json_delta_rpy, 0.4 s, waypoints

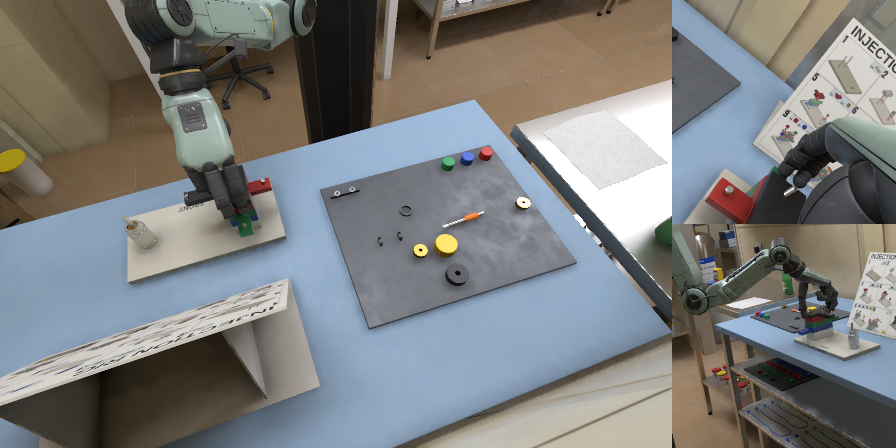R 596 -35 118, 2 -3 -100, 88 48 0, 94, tips 19 0 149, 31 113 150, 8 112 150, -13 48 77. Base. Camera 936 246 600, -51 -14 -85, -20 98 -4

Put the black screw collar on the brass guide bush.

{"arm": {"position": {"x": 0.1, "y": 0.0, "z": 6.8}, "grip": 0.80, "thumb": {"thumb_x": 0.0, "thumb_y": 1.8, "thumb_z": 0.0}, "index": {"index_x": 0.0, "index_y": -2.1, "index_z": 0.0}, "middle": {"middle_x": 0.0, "middle_y": -1.5, "middle_z": 0.0}, "ring": {"ring_x": -0.2, "ring_y": -0.1, "ring_z": 2.7}}}
